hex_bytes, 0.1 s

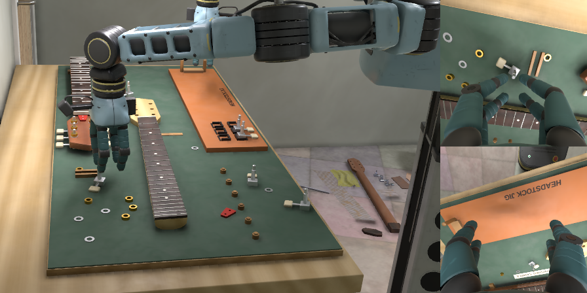R -11 449 1643, 0 100 0, -4 0 -100, 112, tips 19 -66 131, 19 66 131, -19 66 131, -19 -66 131. L -176 511 1075, 0 100 0, -37 0 93, 16, tips 19 16 131, 19 -16 131, -19 -16 131, -19 17 131. Base. Camera 574, 3 40 92, 100 -7 0

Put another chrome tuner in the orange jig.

80080080080080080000080080080080080080080080080080080080080380B819800800800DA4800800800800800800800800800800800800800800800
